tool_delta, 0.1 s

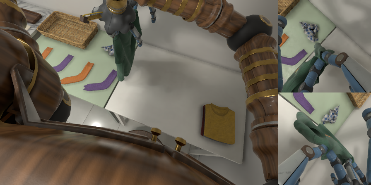R -97 416 486, -16 89 43, 45 -32 83, 0, tips 0 -3 178, 116 0 177, 1 16 177, -115 0 177. L -25 437 669, -16 89 43, 45 -32 83, 0, tips 0 4 179, 116 0 177, -3 -14 178, -115 0 177. Base. Camera 916, 0 91 41, 100 0 0

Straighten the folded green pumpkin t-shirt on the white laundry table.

R497495506501500501500t500523483i500500500m499468478r499500500 L496498506500501502501t500476483i501500500m503533476r499500500 B500500500
